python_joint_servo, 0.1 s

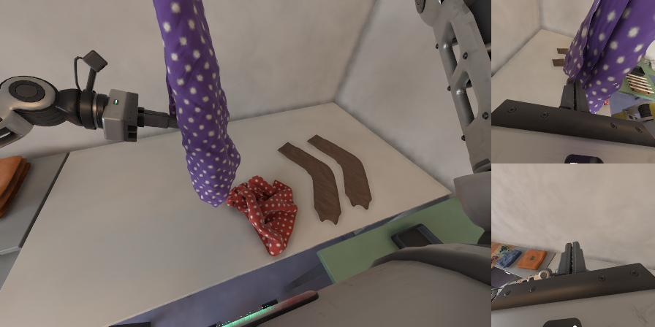R joints 114 23 -45 104 62 -94 50, 426 -30 1496, 87 43 -27, 44 -90 0, 2. L joints 81 49 -82 100 135 -43 -58, 470 32 1122, 6 -91 -40, -100 -7 0, 2. Torso joints 476. Base. Head -17 49. Camera 115 -23 1346, 63 -19 -75, -29 -96 0
right.servo_j([1.991, 0.396, -0.789, 1.819, 1.090, -1.641, 0.871])
right.gripper.move(0.002)
left.servo_j([1.407, 0.849, -1.426, 1.745, 2.350, -0.752, -1.005])
left.gripper.move(0.002)
torso.move(0.476)
base.move(0.000, 0.000, 0.000)
head.move(-0.299, 0.848)

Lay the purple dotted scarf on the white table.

right.servo_j([1.987, 0.395, -0.797, 1.811, 1.082, -1.631, 0.855])
right.gripper.move(0.004)
left.servo_j([1.428, 0.853, -1.428, 1.737, 2.344, -0.774, -0.993])
left.gripper.move(0.000)
head.move(-0.297, 0.848)
